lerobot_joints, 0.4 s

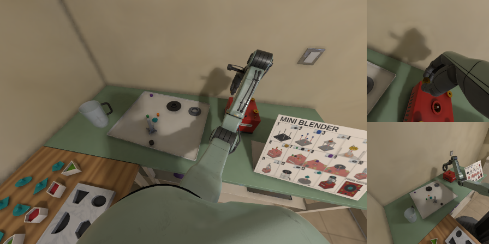R joints 60 58 82 11 -104 -2, 501 -598 192, 8 7 -99, 64 -77 0, 18, tips 19 38 149, 30 75 150, 8 75 150, -13 51 67. Torso joints 498. Base. Head -29 49. Camera 98 -38 625, 57 -31 -76, -48 -88 0
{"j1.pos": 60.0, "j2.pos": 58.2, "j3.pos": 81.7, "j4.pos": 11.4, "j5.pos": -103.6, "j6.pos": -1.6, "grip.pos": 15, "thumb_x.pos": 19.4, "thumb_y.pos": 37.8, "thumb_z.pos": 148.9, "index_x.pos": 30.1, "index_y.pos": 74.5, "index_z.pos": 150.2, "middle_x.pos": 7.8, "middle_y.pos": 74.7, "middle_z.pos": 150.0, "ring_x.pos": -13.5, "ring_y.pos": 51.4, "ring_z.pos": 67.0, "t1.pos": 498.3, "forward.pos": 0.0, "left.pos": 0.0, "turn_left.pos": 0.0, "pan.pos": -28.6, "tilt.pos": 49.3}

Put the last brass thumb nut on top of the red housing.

{"j1.pos": 61.8, "j2.pos": 57.9, "j3.pos": 80.3, "j4.pos": 12.1, "j5.pos": -102.0, "j6.pos": -3.6, "grip.pos": 2, "thumb_x.pos": 20.7, "thumb_y.pos": 53.6, "thumb_z.pos": 144.3, "index_x.pos": 29.6, "index_y.pos": 67.3, "index_z.pos": 148.0, "middle_x.pos": 7.3, "middle_y.pos": 66.7, "middle_z.pos": 147.1, "ring_x.pos": -13.4, "ring_y.pos": 50.5, "ring_z.pos": 67.6, "t1.pos": 498.4, "forward.pos": 0.0, "left.pos": 0.0, "turn_left.pos": 0.0, "pan.pos": -28.6, "tilt.pos": 49.3}
